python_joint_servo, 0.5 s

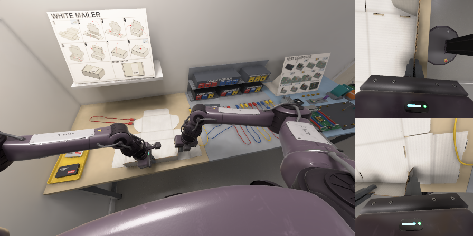R joints 64 44 -89 109 -68 -18 154, 390 -100 53, 2 21 -98, -10 -97 -21, 0. L joints 81 37 -113 112 -51 -11 64, 366 61 46, -2 -26 -97, -100 9 -1, 3. Torso joints 833. Base. Camera 129 -18 687, 60 -14 -79, -22 -98 0
right.servo_j([1.110, 0.771, -1.548, 1.909, -1.180, -0.321, 2.689])
right.gripper.move(0.000)
left.servo_j([1.417, 0.650, -1.979, 1.952, -0.890, -0.195, 1.110])
left.gripper.move(0.003)
torso.move(0.833)
base.move(0.000, 0.000, 0.000)

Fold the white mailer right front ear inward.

right.servo_j([1.082, 0.630, -1.540, 1.898, -1.187, -0.387, 2.793])
right.gripper.move(0.003)
left.servo_j([1.416, 0.647, -1.981, 1.947, -0.893, -0.186, 1.104])
left.gripper.move(0.005)
